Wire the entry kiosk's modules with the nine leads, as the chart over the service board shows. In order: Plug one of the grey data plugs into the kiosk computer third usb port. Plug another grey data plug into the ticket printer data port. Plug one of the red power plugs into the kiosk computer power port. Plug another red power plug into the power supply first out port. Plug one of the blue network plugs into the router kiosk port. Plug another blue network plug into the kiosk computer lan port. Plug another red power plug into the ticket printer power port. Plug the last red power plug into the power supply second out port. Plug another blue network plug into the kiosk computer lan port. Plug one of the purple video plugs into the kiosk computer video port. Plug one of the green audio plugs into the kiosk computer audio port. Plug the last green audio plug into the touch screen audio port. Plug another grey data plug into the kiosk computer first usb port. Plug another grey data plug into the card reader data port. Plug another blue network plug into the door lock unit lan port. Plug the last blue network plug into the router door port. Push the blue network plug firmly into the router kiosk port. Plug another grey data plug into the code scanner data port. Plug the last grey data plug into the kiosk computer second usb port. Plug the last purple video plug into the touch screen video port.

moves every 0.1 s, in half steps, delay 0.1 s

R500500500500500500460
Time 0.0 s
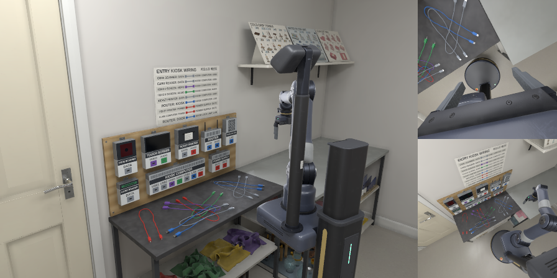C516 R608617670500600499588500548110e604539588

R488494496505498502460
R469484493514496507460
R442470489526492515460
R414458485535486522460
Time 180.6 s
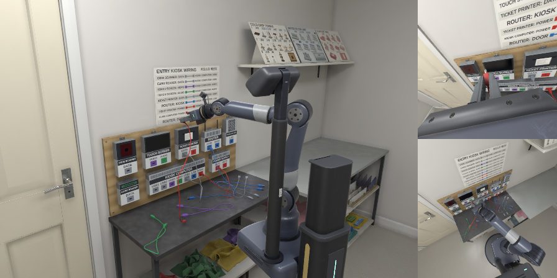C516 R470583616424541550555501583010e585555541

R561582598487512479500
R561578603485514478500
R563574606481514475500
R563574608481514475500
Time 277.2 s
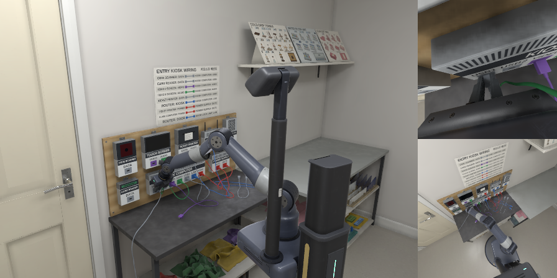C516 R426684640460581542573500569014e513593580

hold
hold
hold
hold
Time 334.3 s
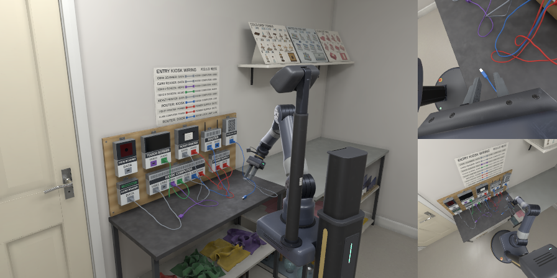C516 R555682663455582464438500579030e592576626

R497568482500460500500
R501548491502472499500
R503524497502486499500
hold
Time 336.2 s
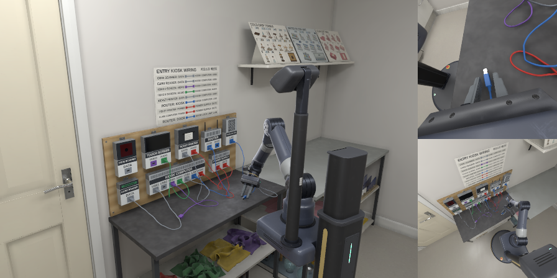C516 R552704656461571442418500557028e586593642

hold
hold
hold
hold
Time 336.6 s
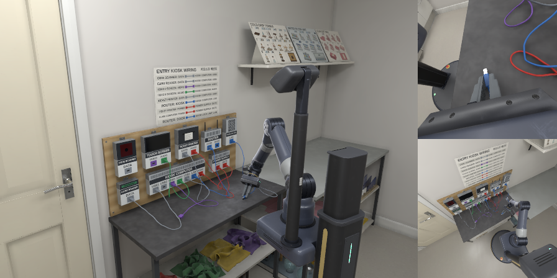C516 R552704655461572442417500556010e586593641

hold
R503478501500502500500
R502450504500506500500
R496420506497518499500
R490402508495532498500
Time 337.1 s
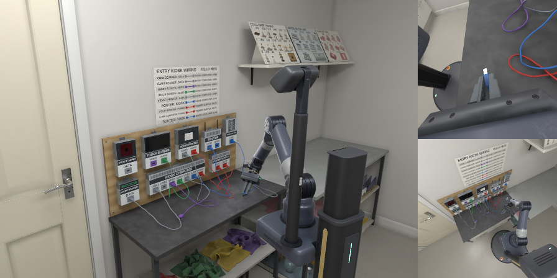C516 R551695657458572445421501562010e588587637

R487400510494544496500
R483404511491550495500
R483410511490550496500
R483410511490550496500
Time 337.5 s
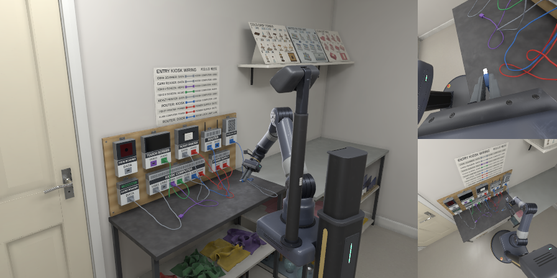C516 R548674659443571458448508585010e593574624

R484410513488550496500
R484414513484550498500
R487422516480548498500
R489430515473546498500
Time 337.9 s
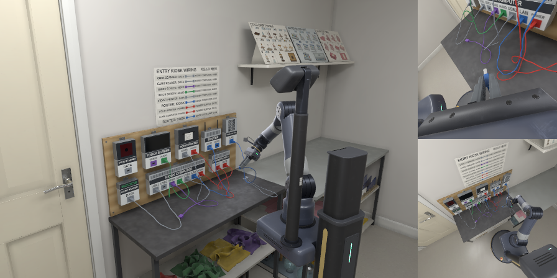C516 R544656663433569474483520597010e596565611

R490438517470542499500
R492446518466540501500
R492450518465538504500
R492450518464536506500
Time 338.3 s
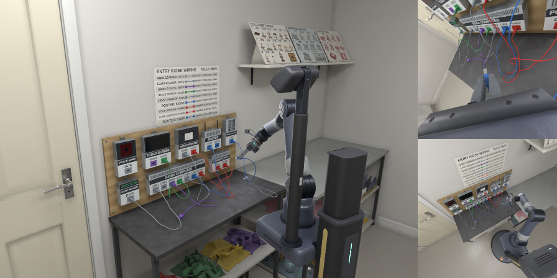C516 R542644667425563480512543589010e598563607

R493450520463536511500
R493450520464538512500
R493452520467538514500
R493454525466536516500
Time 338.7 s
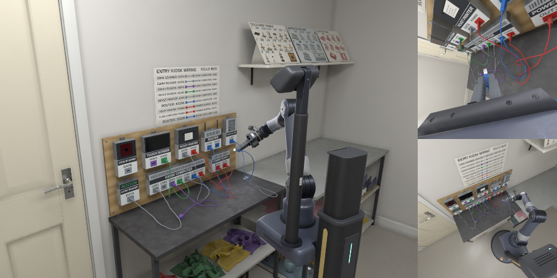C516 R540633671416552487530566568010e599562605

R489466532464532519500
R486480540464530523500
R484496550463526526500
R483510559462522528500
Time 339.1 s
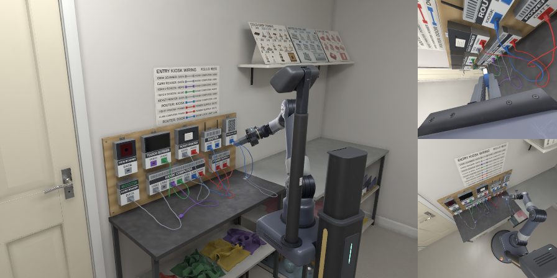C516 R538628680406535495530587540010e600565611

R480524567463518532500
R478532574464516534500
R473540582464516534500
R468544591467514531500
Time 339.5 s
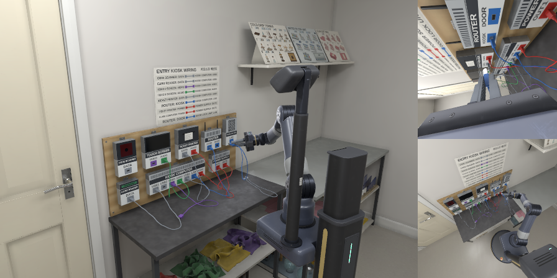C516 R532635697401510501510599511010e598577629

R459546595479510522500
R453542591490506513500
R455528570
R462514546
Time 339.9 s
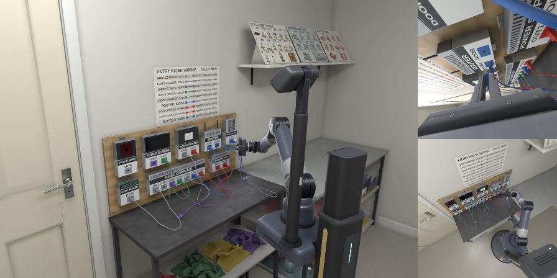C516 R523644716400499505499600499010e592596644

R480502519
R493500505
hold
hold
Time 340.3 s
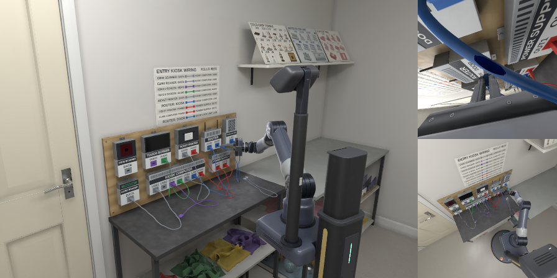C516 R521645719400500505500600500010e591598646

hold
hold
hold
R500498500
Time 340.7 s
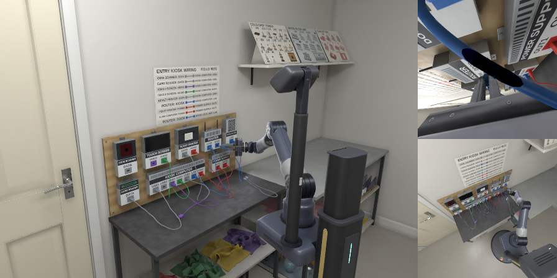C516 R520645719400500505500600500010e591598646

R494496502
R491496504
R491498504500498500500
R493498505
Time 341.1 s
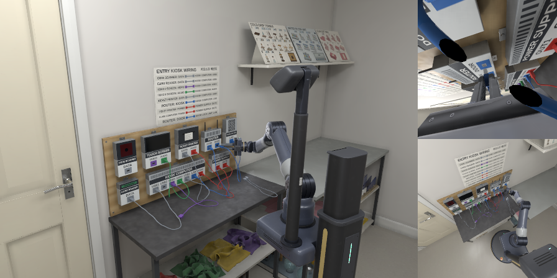C516 R519645720400500505500600500010e590599646

R493498505
R493498505
R492498507
R492498507
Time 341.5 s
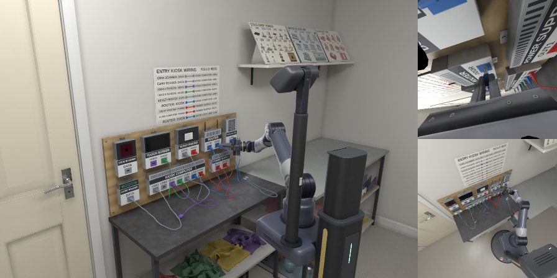C516 R517645721400500504500600500010e589601647

R494498507
R494500507
R492500507
R491500510
